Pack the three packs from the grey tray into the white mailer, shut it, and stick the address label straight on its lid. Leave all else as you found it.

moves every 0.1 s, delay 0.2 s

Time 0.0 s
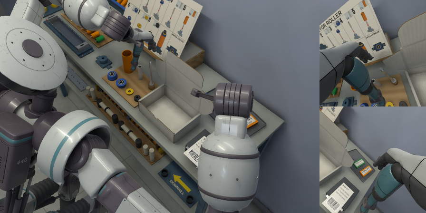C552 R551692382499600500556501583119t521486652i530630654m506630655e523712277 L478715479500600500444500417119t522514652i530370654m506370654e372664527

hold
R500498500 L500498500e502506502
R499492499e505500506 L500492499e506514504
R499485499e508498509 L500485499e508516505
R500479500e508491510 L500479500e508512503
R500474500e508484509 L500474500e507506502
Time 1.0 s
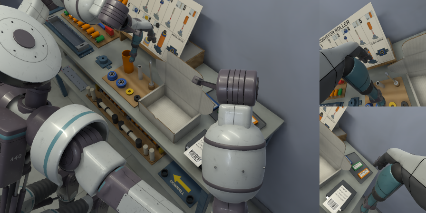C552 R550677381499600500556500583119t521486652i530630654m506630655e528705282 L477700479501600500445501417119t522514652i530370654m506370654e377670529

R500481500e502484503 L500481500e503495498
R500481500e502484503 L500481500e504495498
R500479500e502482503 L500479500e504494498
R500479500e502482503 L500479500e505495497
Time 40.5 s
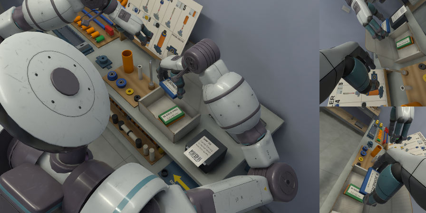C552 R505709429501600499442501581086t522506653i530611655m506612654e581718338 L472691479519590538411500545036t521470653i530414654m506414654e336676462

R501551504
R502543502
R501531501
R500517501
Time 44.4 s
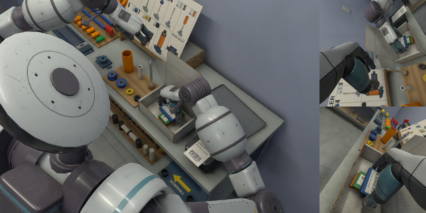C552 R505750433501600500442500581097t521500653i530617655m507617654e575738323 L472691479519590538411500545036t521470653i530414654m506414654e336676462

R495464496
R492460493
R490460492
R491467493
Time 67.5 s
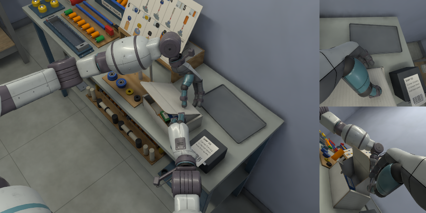C552 R514725395513564576488425565019t522538653i530577655m506577654e504719224 L527736434498564423434442453072t521488653i530396655m506396655e400716456

R502492506510502526500
R501492506510502526500
R501494505509501524500
R502495504507501519500
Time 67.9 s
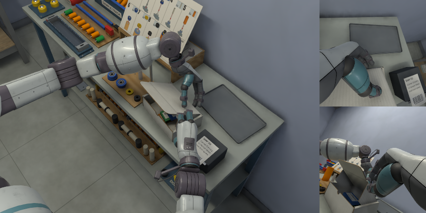C552 R513721398490553584522419554019t522538653i530577655m506577654e503722226 L527736434498564423434442453072t521488653i530396655m506396655e400716456

R501498502505501513500
R500500501
R501499500501500501500
hold
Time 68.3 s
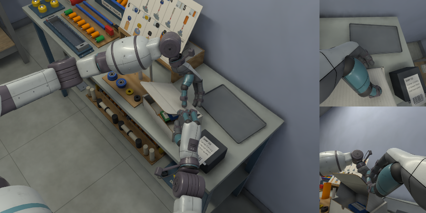C552 R513718399479541589543422546019t522538653i530577655m506577654e499732228 L527736434498564423434442453072t521488653i530396655m506396655e400716456

R500500500500500500500
Lt499500499
R500500500
hold
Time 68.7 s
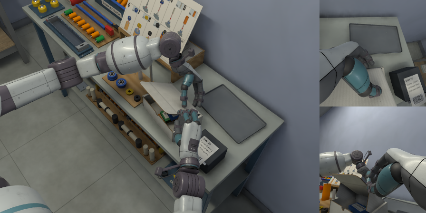C552 R513718400479541589543422546019t522538653i530577655m506577654e500730228 L527736434498564423434442453071t521488653i530396655m506396655e400716456

hold
hold
R499499500 Lt500500501
hold
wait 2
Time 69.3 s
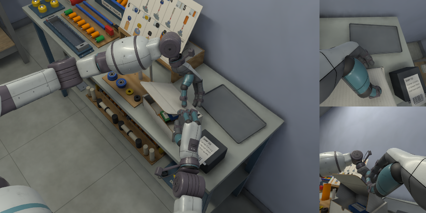C552 R513718399479541589543422546019t522538653i530577655m506577654e499731228 L527736434498564423434442453072t521488653i530396655m506396655e400716456

R492503506501500498500 L500500499
R484505512501500496500
R481504517501500496500
R484499519501499496500
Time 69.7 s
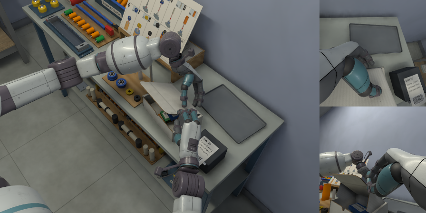C552 R511719401480541589541421545019t522538653i530577655m506577654e494741232 L527736434498564423434442453072t521488653i530396655m506396655e400716456

R488498514501497495500e510495511
R496499506501497494500e529464494 Lt499501500
R500500502501498495500e539444488
R501500499501498495500e539437489
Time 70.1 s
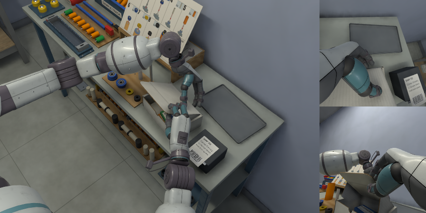C552 R505719407480541589536418545019t522538653i530577655m506577654e492747239 L527736434498564423434442453072t522488653i530396655m506396655e400716456

R501499498501497494500 Lt499500500
R499500498501497494500e521461497
R499499500502495490500e517469501
R498499500503493486500
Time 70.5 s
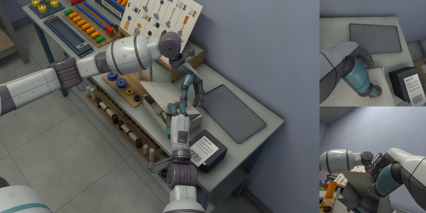C552 R505719408481541589527415544019t522538653i530577655m506577654e507724235 L527736434498564423434442453072t522489653i530396655m506396655e400716456

R498497500503492483500e516467506
R498499500503491481500
R497499500504490479500
R497500500504489478500 Lt499500499
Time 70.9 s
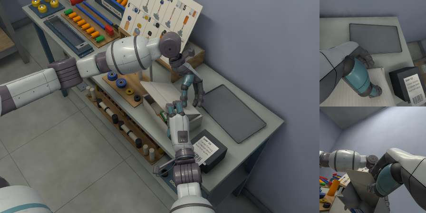C552 R504718407481540590503409542019t522538653i530577655m506577654e515708237 L527736434498564423434442453072t521489653i530396655m506396655e400716456

R496502500504489478500
R496504499504490479500
R496506499504490479500 Lt501500500
R496507499504490478500
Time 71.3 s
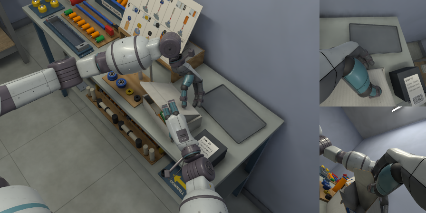C552 R503718407481540590472410534019t522538653i530578655m506577654e519701240 L527736434498564423434442453072t521488653i530396655m506396655e400716456

R497508500504490478500t498501500i500498499
R498509500504489478500
R498509501504489478500t496502500
R499509500504490478500t495503499i501497499
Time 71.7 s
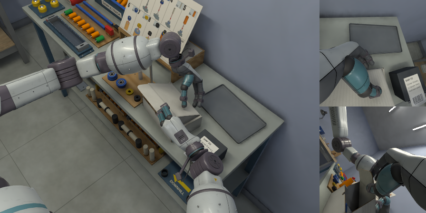C552 R502721406481540590441422522021t524537654i529579655m506577654e521697244 L527736434498564424434442453072t521488653i530396655m506396655e400716456

R499509500504490478500t494504499i501496499
R500508501504490478500t492504499i501495499e507486514
R501508501503490478500t490504499i501494499
R502507501503490478500t490504498i502493498 Lm500502500
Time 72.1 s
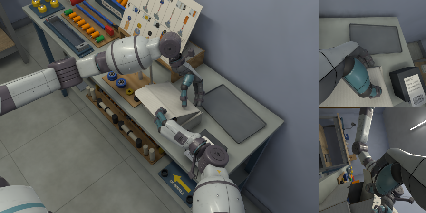C552 R501726406481539590415447505022t527537654i529580655m506577654e524692250 L527736434498565424434442452073t521488653i530396655m506394655e400716456

R502506501503491480500t489505498i502492498 Lm500503500
R501504501502493485500t490505498
R500503501501495490500t491506498i501492498
Ri500492498 Lm500502500
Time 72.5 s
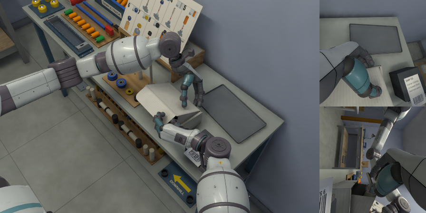C552 R502729406481540590405471492022t523537654i530579655m506577654e526689253 L527736434498565424434442452073t521488653i530396655m506394655e400716456

hold
Rt495506498
Rt496507498
R500499499499502498500t496504498i500496498m500503500
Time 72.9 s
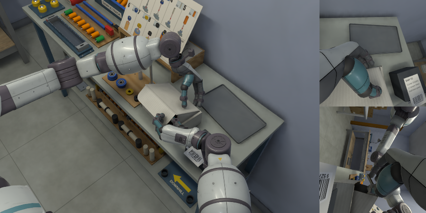C552 R502730406480540589403479488020t519537653i530578655m506577654e526688254 L527736434498564424434442453072t521488653i530396655m506396655e400716456

R500499497498507496500t497499498i500500499m500507500
R499498494497512494500t497495498i500505499m500510500
R497497491495518491500t498494498i500507499 Lm500499500
R496496491494521491500t498495499i500507500
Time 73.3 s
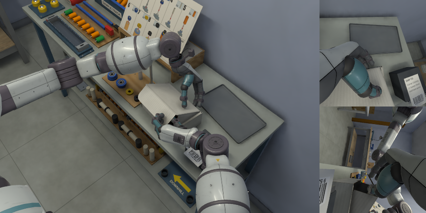C552 R502730406487542590402481495025t519535653i530579654m506582654e526687252 L527736434498564423434442453071t521488653i530396655m506397655e400716456

R494495493495519495500i500504500
R494496495495516499500t501498501
R495497496495515500500t503499501i500501500
R495497498496513500500t504500501
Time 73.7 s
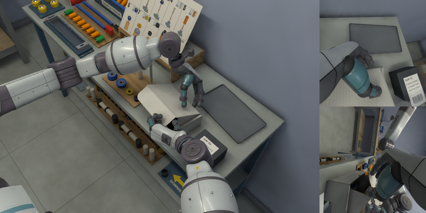C552 R501728402516549586403490523038t517529652i530587654m506587654e524678243 L527736434498564423434442453072t521488653i530396655m506396655e400716456

R495497498497509501500i500500501
R495497499497507501500i500499501
R495498500497507500500
R495497500498507500500
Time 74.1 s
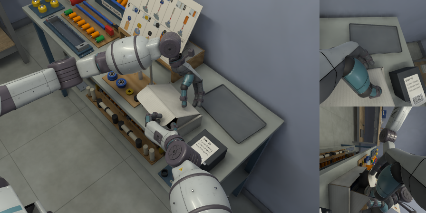C552 R500727401530554578409491541039t521529653i530588655m506588654e524662243 L527736434498564423434442453072t521488653i530396655m506396655e400716456

R494497500498507501500
R496497499497508501500
R496496499497509501500e494451523
R496496499497510501500e494462519
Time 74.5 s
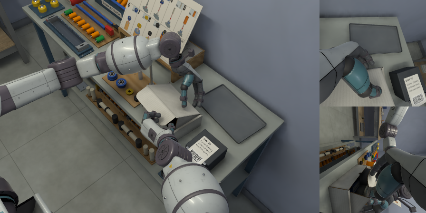C552 R498726400537556574413492549038t521529653i530587655m506588654e523648248 L527736434498564423434442453072t521488653i530396655m506396655e400716456

R495497499496511501500e495470517
R494496499496511501500e495475517
R493495500496511501500e495475517
R490492501495514502500e492469526
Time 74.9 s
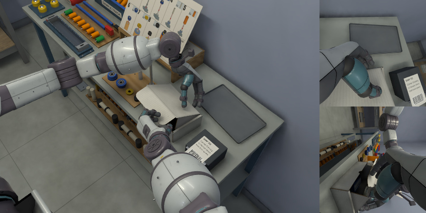C552 R496724399548561563423493564039t521529653i530587655m506588654e521629258 L527736434498564423434442453072t521488653i530396655m506396655e400716456

R487490502494519503500e491466533
R487491502495517503500e493475528
R490494501496513502500e496487520
R496497500498507501500e499495510
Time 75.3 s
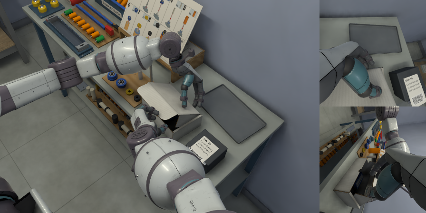C552 R493721399557566548439496579039t521529653i530587655m506588654e518620266 L527736434498564423434442453072t521488653i530396655m506396655e400716456

Re500499503
hold
hold
hold
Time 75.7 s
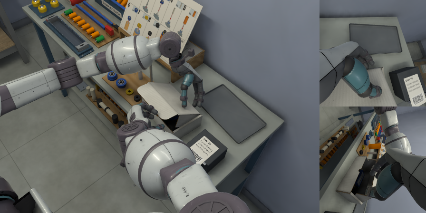C552 R491720399560568541446497584039t521529653i530587655m506588654e517616271 L527736434498564423434442453072t522489653i530396655m506396655e400716456

hold
R500500501
R499500501
Lt499500501
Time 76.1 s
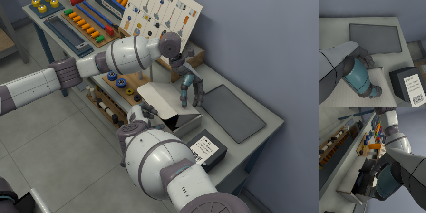C552 R491720399560568541446497584039t521529653i530587655m506588654e517616271 L527736434498564423434442453072t522489653i530396655m506396655e400716456

hold
hold
Lt499500500
R503500501499500501500 L498501499
R509499503497499503500e498497496 L496502496501500499500
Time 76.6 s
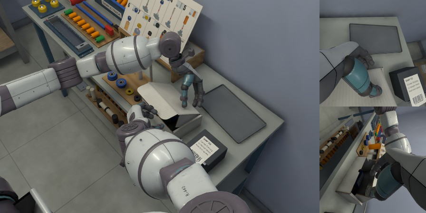C552 R491720399560568541446497584039t521529653i530587655m506588654e517616272 L527736434498564423434442453072t522488654i530396655m506396655e400716456

R510502504498498503500e503507493 L495502495501500498500
R508511503501499499500e513528493
R506520503505500493500e522550493 L499502499
R507524503508500489500e523564494 Lt497502499
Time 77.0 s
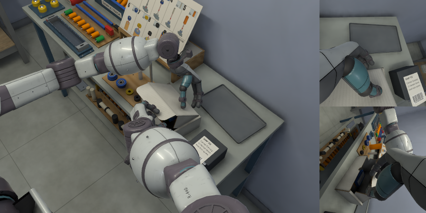C552 R493722400558570541444498583038t521529653i530587655m506588654e519620270 L525736433499565424433443452070t523487654i530396655m506396655e398717456

R509523504510501487500e520566495
R510521505510501487500e516563494 Lt495502499
R513519508i499502500e510550496 Lt494504500
R517515511499501501500m500500501e505528497
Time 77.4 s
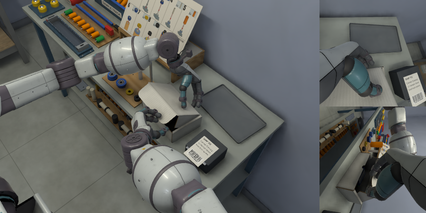C552 R496730402568554549443497582038t521529653i531586655m506587653e527646268 L525736433499565424433443452069t524486653i530396655m506396655e398717457

R519510512496501506500i498502500m500500502e502509498 Lt493505500
R516506510495501507500e500502501 L499504498
R512502507497501506500m500501502 Lt493506500
hold
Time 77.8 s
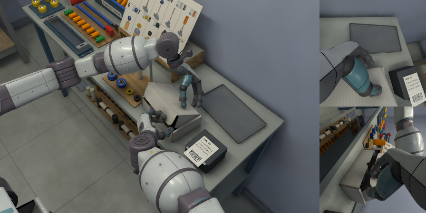C552 R501735405566558547443498582038t521529653i530588655m506586654e528652267 L526736433499565424433443452070t523486653i530396655m506395655e398716456

R504499502500501501500i501499500 Lt493505500
Rm499502501
hold
hold
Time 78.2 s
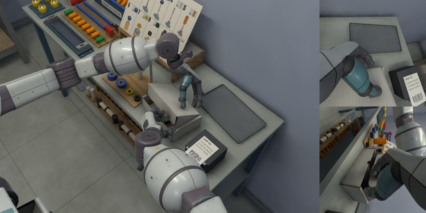C552 R502736406564562546444497583038t521529653i530587655m506586655e528652267 L526736433499565424433443452072t521489654i530396655m506395655e398717456

R501501500499502502500m499502501 L498502498502501498500t497503499i500501500
R499503500497502505500 L498503498503502496500t499496500i500504500m500502500
R499504499495502507500 L497504497504502494500t500491500i500506500m500504500
R499503499495501507500e499491502 L496504497504501493500t500490500i500506500
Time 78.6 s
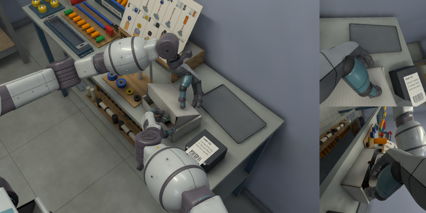C552 R502737406563564544445497583038t521529653i530587655m506587655e528652267 L525736433499566425432444452072t521489653i530396655m506395655e397717457

R499502500495501507500m499502500e499494502 L497504498505500493500t500492500
R499501500496501506500 L497505497505500493500t498495499m500505499e485507505
R499500499496500505500e499493501 L497507497505500493500
R498498498498500504500 L497505497505500492500t497498500
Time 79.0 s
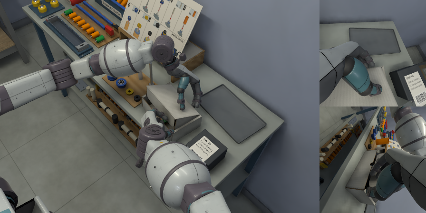C552 R501739405556573538446498584038t521529653i530587655m505587655e528648269 L524737433505570429427454450064t524485654i530403655m506397655e393720458

R493499491502503504500m500501500 L496507497505500493500t497499500i500499500m500504500
R491498484507505504500 L497507497505500493500
R494499479511507504500m500499500e499536462 L497507496506500491500m500503500
R498500477513509505500e495543456 L496506496507500490500t497499500e489510502
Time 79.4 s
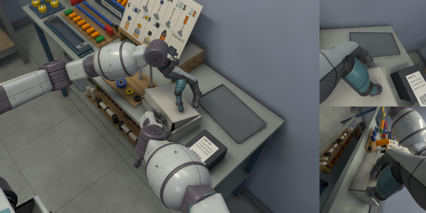C552 R498738402553576537448494585039t521529653i530587655m505589655e528649267 L523738432512574434423465447064t524485653i530403655m506398654e388722459

R503502479516511506500e492550453 L495507496507500490500i500499500
R508503480518512506500 L496507497507500489500
R511505480519513507500 L496508497506500490500
R511505480520513507500 L497507497505500491500
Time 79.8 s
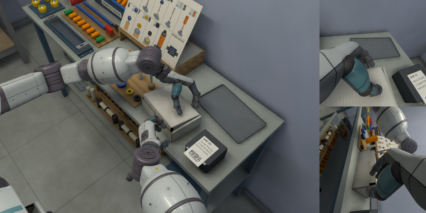C552 R498738394552573545462473588039t521529653i530587655m505588655e526666249 L522740431522578441419481444065t524486653i530402655m506399654e381726460

R512506479520513506500 L497506498505500492500
R513506478521514507500e484528472 L498506498504500494500t498500500
R513506477523515507500e486524479 L499505499502500496500
R513506477523515507500
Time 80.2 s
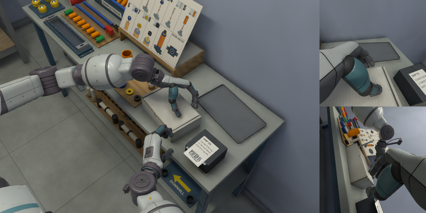C552 R503740385555565553483446583039t521529653i530587655m505588655e519683233 L522741431532579448418495443065t524485654i530401655m506398655e374731460

R513506477523515508500 L500505499
R513506478523515508500 L500505499501500500500
R512507479523515508500
R511506480522515507500
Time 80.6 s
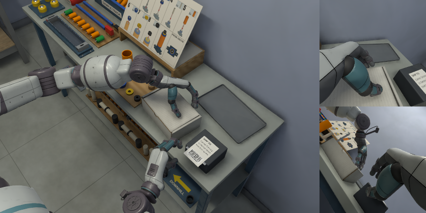C552 R509742376560553560508422562039t521529653i530587655m505588655e514692225 L522741431533579448417498444065t525485654i530401655m506398655e373732459

R510505482520514506500e500521511
R508505486515511505500e501515510
R506503492509507503500
R503501496504504501500
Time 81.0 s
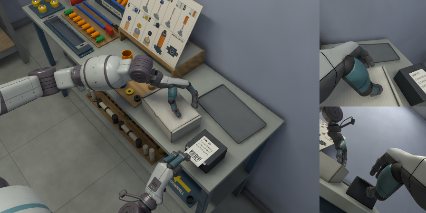C552 R514744367567541561528409531039t521529653i530587655m505588655e513702227 L521741431533579448417497444065t525485654i530401655m506398655e373732460

hold
hold
hold
hold
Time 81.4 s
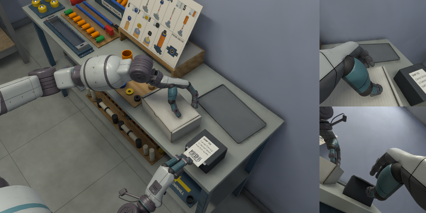C552 R515744366569540561530408526039t521529653i530587655m505588655e512703227 L521741431533579448417498444065t525485654i530401655m506398655e373732459

hold
R501501500
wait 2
R506500506m501499500 L501495499
R512501511t500503501i500496500m501495500 L502486500i500499500m500501500
R515500513t500504501i500495500m500494500 L502479504501500498500t498503500i500496500m500498500
R514500513t500504500i500495500m500494499 L501479509501500498500t499505500i500493500m500495500
